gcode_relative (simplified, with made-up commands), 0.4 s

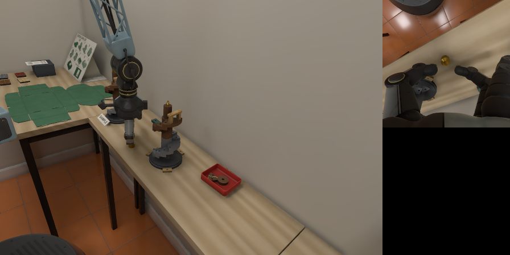R 510 -177 49, 5 4 -100, 72 69 6, 36, tips 0 -31 158, 30 122 159, 0 29 160, -30 123 159. Camera -22 -760 550, 74 44 -50, 55 -83 9

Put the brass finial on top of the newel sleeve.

G91 G1 X1.4 Y0.3 Z-26.3 A0.5 B0.1 C-0.5 S36.5
